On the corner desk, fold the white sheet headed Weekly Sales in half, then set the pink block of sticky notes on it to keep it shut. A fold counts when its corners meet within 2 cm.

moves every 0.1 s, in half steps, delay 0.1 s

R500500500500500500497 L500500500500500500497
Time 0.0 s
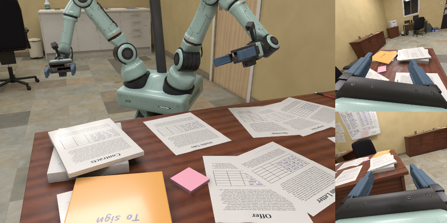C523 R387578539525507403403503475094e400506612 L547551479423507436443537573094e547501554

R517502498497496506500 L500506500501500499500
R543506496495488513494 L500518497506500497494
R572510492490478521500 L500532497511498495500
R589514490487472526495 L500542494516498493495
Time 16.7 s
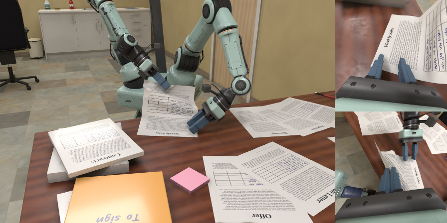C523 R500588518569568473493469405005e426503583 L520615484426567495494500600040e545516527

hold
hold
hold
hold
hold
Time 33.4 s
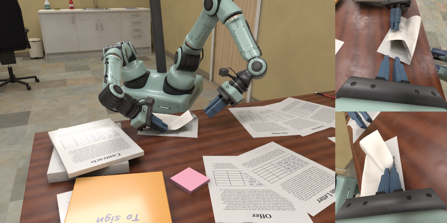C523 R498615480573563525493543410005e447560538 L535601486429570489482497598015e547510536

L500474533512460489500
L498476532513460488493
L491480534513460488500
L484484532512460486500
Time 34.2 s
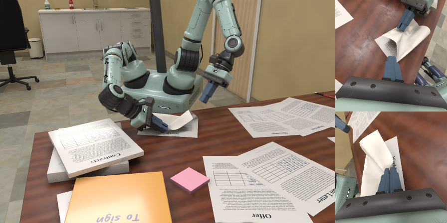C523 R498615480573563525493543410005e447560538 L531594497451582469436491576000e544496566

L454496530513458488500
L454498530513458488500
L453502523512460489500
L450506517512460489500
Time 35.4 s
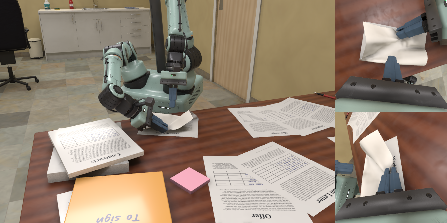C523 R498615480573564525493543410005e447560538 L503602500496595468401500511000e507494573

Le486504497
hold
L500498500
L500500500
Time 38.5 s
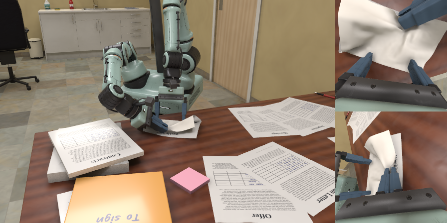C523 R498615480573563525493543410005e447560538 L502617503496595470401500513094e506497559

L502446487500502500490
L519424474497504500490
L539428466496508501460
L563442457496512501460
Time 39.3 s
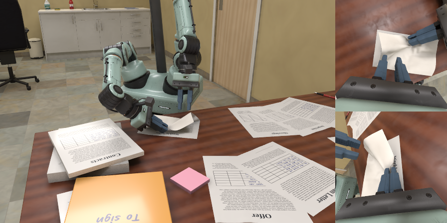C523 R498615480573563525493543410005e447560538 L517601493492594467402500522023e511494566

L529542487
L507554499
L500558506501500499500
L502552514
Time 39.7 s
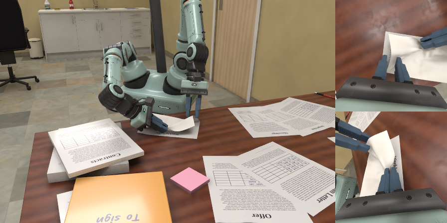C523 R498615480573563525493543410005e447560538 L522608490492594467403500523023e521495558

L504544524504500499500
L506532536507500499500
L507522540509500497500
L508514531
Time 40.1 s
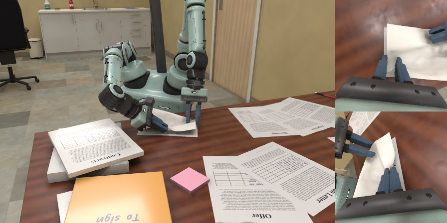C523 R498615480573563525493543410005e447560538 L523616494493595470403500523023e526497553

L507510519
hold
hold
hold
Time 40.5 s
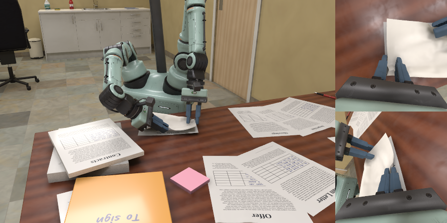C523 R498615480574563525493543410005e448560538 L524617497493595471403500523023e526497553

hold
hold
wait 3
R497498497500500503513
R497490497497500503514
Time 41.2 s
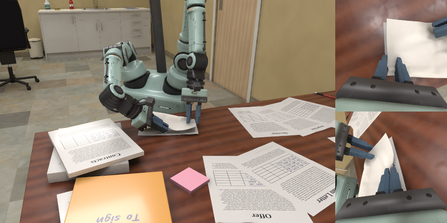C523 R498615480574563525493543410005e447560538 L524617497493595471403500523023e526497553

R489484488487500504500
R482474478477500502506
R478460471467500503500
R477454470460500505508e488420522
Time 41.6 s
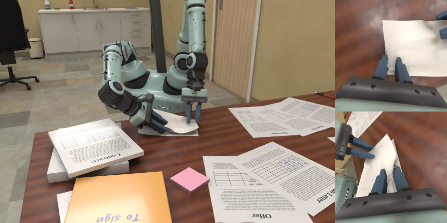C523 R497612479573565522493538408024e447556539 L524617497493596471403500523023e526497553

R475448474456502503500e485406531
R472446485456502503500e479398539
R456450514465508503500
R439452546474512505500
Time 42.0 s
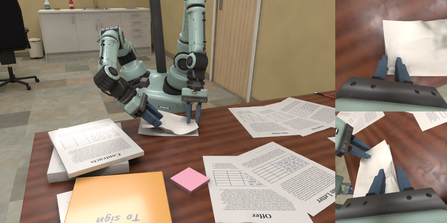C523 R492604474572570504492514401032e444541544 L524617497493596471403500523023e526497553

R427462577487516504500
R424468591494516503503
R425474598500518503500
R424476597501518501500
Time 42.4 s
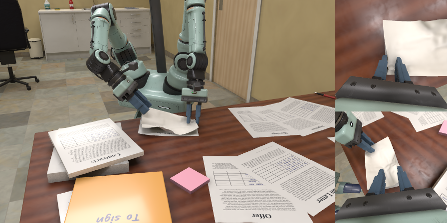C523 R481596485570571489483501401035e434520558 L524617497494596471403500523023e526497553

R425476598501518501500
R424476597501518501500
R424474597501518501500
R425474595501518501500
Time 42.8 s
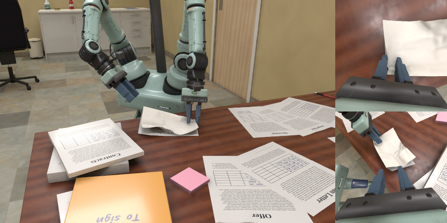C523 R467591502567571481472500404035e424508576 L524617497493596471403500523023e526497553

R431476587501516501500
R441482575501514501500
R462488547
R482496522
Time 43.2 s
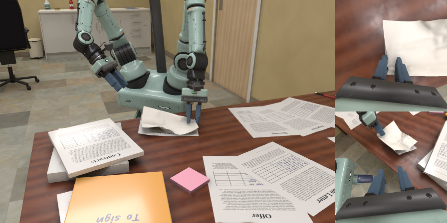C523 R455587518564572473462500408035e416501595 L524617497494596471403500523023e526497553

hold
hold
R501500499500500500500
hold
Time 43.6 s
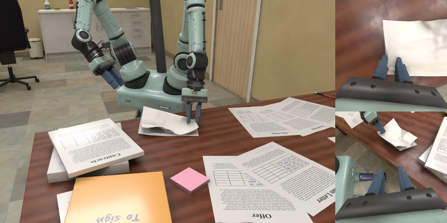C523 R452586521564572473460500408035e415501598 L524617497494596471403500523023e526497553

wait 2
L502472496
L497440489500498500492
L475410471493494501500
R499500501 L447408465484488501493
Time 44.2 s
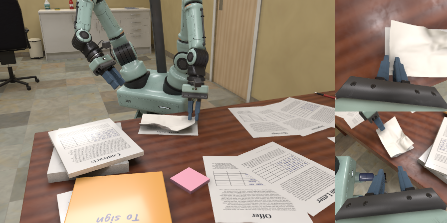C523 R453586521564572473460500408035e415501598 L524611496494596471402500522015e522496557

L415426457474482502500
L398450456469478505494
L395468459469476505500
L409476465472478505500
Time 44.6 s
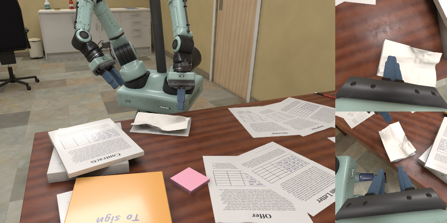C523 R452586521564572473461500408035e415501598 L509599489496590457401501511000e508494568

L441484479480486502500
L472492491
hold
hold
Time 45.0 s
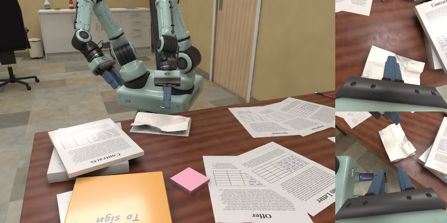C523 R452586521564572473460500408035e415501598 L499596485499585447400500503000e498496572

hold
L474512502500506500500e493502493
L452524504500512500500e492504486
L430534508500518500500
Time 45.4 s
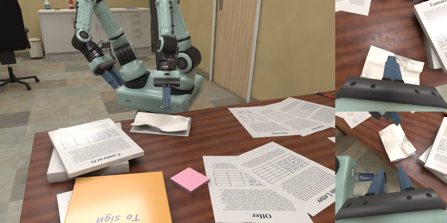C523 R453586521564572473460500408035e415501598 L497597486498585447400500505000e498496572

L428538508500520500500
L432546507501518501500
L442554500500514500500
L462560492500508500500
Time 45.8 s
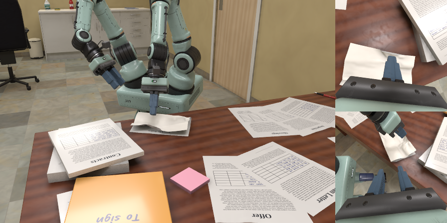C523 R453586521564572473460500408035e415501598 L485604487492585448401500516000e498497567

L481560485
L493548484
L497534489
L497518494
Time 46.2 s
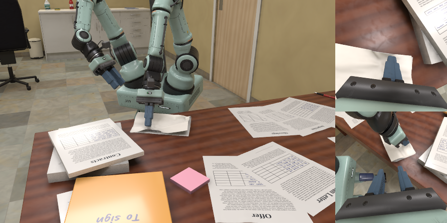C523 R453586521564572473460500408035e415501598 L481614484491585448402501518000e501500552

L499508499501502501540
L500502500501502501540
L500500500501500501540
L500500500500500500540
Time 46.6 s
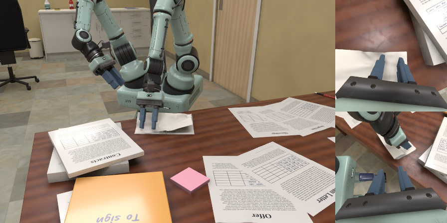C523 R453586521564572473460500408035e415501598 L481616484490585448402500519043e503501549

L500500500500500500540
L500500500500500500522
L500500500500500500500
hold
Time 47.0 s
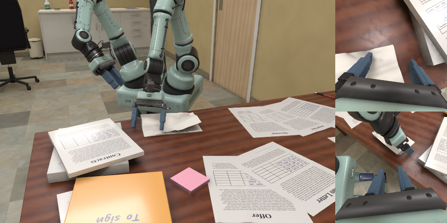C523 R452586521564572473460500408035e415501598 L481616484490585448402500518094e503501549

hold
L500504500
L501506499
L510506496500494500500
L520502492500488500500
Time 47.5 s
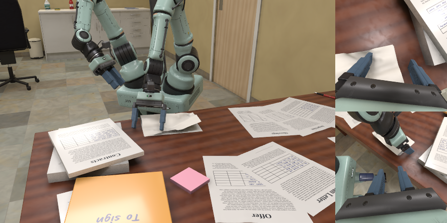C523 R452586521564572473460500408035e415501598 L481616484490585448402500518094e503501548

L529502487500484500500
L534502484501480501500
L537502484501478501500
L539502483501478501500
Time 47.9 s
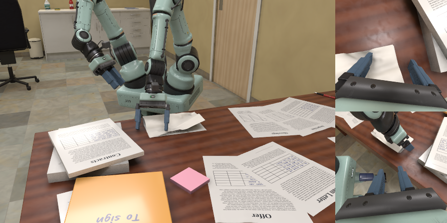C523 R452586521564572473460500408035e415501598 L486616482496585447400500509094e502502548

L540502484500478500500
L539502486500478500500
L536502488500480500500
L530502488499482501500
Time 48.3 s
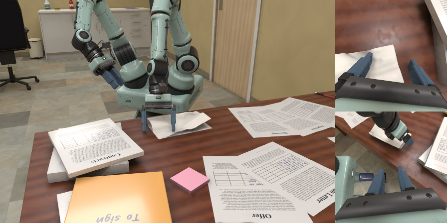C523 R452586521564572473460500408035e415501598 L493616479503585447400501496094e498503549

L520502492
hold
L504502499501498501500
hold
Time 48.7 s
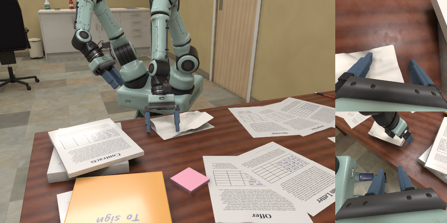C523 R452586521564572473460500408035e415501598 L496616478506584447401500490094e497503549

hold
hold
L501472501501500501500
L506438503
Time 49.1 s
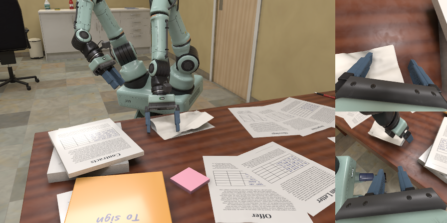C523 R452586521564572473460500408035e415501598 L496616478506585447401501489094e496503549

L519406512501498501500e415500616
L543402528501494501500
L577426546501488501500
L599454558503486500500
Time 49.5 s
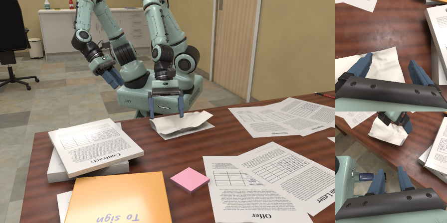C523 R452586521564572473461500408035e415501598 L500601481506585448401500487094e485503565

L606478562506484500500
L592486556506486500500
L560492537
L531498518
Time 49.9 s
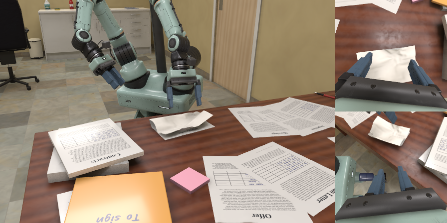C523 R452586521564572473461500408035e415501598 L517596491510587451402499479094e489500574

hold
hold
hold
L501510501499484499500
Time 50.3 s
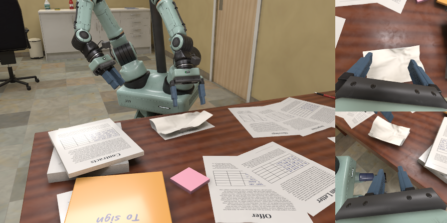C523 R452586521564572473460500408035e415501598 L520596492511587451402500478094e490499575

L504520504497470497500
L505530509497458497500
L505534509496454498500e394570487
L505540509497454500500e384588483
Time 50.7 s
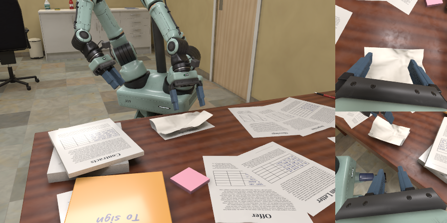C523 R452586521564572473460500408035e415501598 L520600493520586453408501461094e482503574

L507548507496456498500e392596476
L507560502499468499500e439564461
L507568496499482499500e489522445
L507560493e521492444
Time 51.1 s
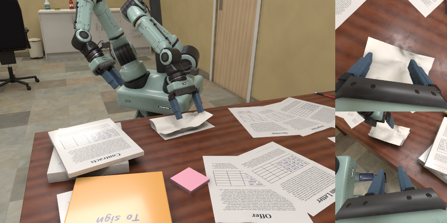C523 R452586521564572473460500408035e415501598 L521609494532585458420500440094e464518570

L506542495e528482457
L503524497
L500512500
L500506500
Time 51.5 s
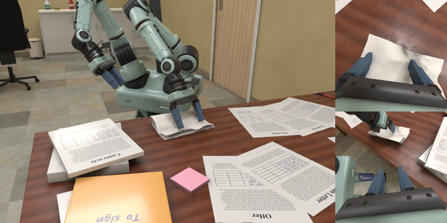C523 R452586521564572473460500408035e415501598 L522616493533585458421500439094e468517561

L499504501501500501500
hold
hold
hold
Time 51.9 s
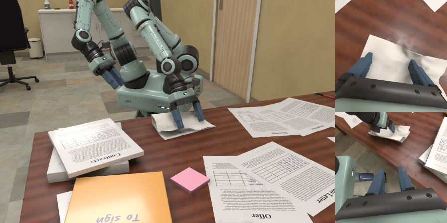C523 R452586521564572473460500408035e415501598 L522616493533585458421500439094e468516561

hold
hold
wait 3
Le507494496
Le520484492
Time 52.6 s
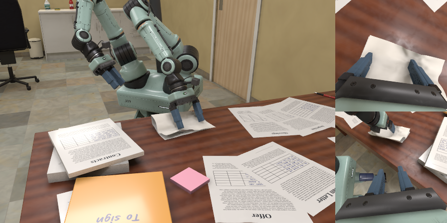C523 R452586521564572473460500408035e415501598 L522616493533585458421500439094e468516561

Le534474490
L500502500e536472491
L500476500e492500521
L499442499
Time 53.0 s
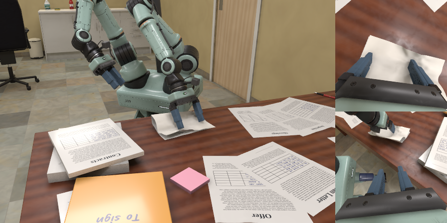C523 R452586521564572473460500408035e415501598 L522616493532585458421500439094e473513560

L498408486499506499500e456520567
L498396472497514500500e489500552
L501420460497524500500e531468521
L505454459497530500500
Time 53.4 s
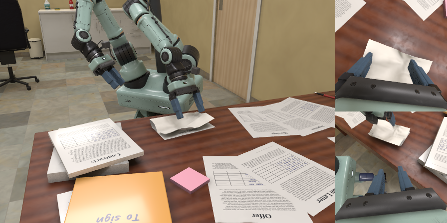C523 R452586521564572473461500408035e415501598 L522603491531585456419500442094e467515569

L504484463497532500500
L502494465497534500500
L502496465497532500500
L502496465497532500500
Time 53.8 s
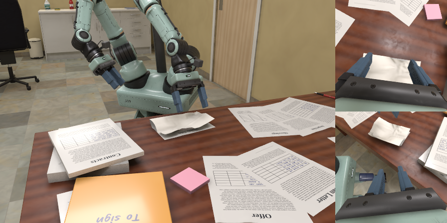C523 R452586521564572473460500408035e415501598 L523597484522584450409499458094e480506567

L501496463496532501500
L500496465496532501500
L500496465496532501500
L500496465497532500500
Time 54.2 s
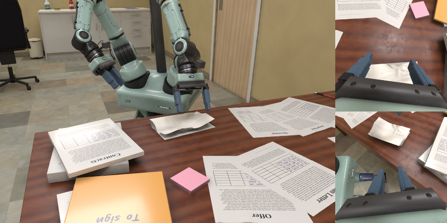C523 R452586521564572473460500408035e415501598 L523597478511583445403498477094e500498563

L501496463497530500500
L501496463497530500500
L501498463496528501500
L500498462496530501500
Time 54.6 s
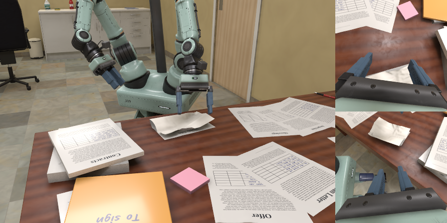C523 R452586521564572473460500408035e415501598 L523596471500582443400498496094e516496558

L500498462496528501500
L500496462497528500500
L498498460499526501500
L497500459499526501500
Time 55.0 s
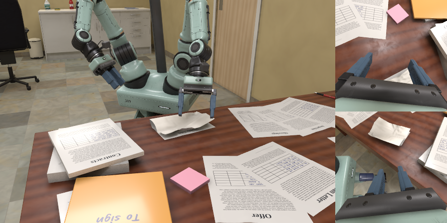C523 R453586521564572473460500408035e415501598 L523596465490581442401497514094e528497553

L498502463499522501500
L498500469496518501500
L499494476496514501500e560518488
L499496473496514501500e570524486
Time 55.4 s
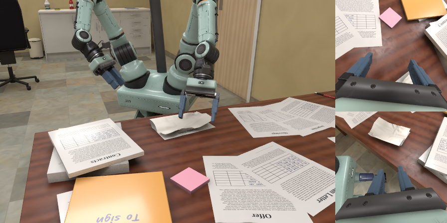C523 R453586521564572473460500408035e415501598 L523596458481580443404497528094e536500548

L497504453497522503500e584542467
L494514429496534501500e589564443
L493522411496540501500e586582425
L491522404494540500500e570590420
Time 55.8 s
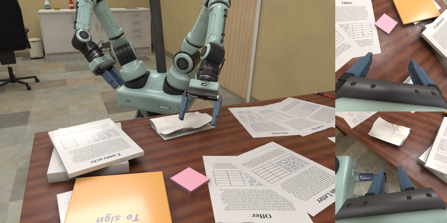C523 R452586521564572473460500408035e415501598 L522595451473578444408496539094e550506543

L490520402494536500500e553596419
L489520398493534501500
L489522395493530501500
L489522395493528501500
